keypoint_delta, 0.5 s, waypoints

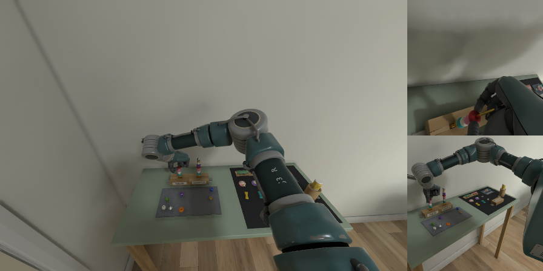R -116 480 468, 0 100 0, 67 0 74, 7, tips 17 31 106, 18 61 108, 6 44 64, -10 42 57, -21 41 52. Base. Camera 572, 0 53 85, 100 0 0

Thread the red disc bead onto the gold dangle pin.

R500500500497499497503499504t500497500i500503500m500500500r500500500l500500500 B500500500
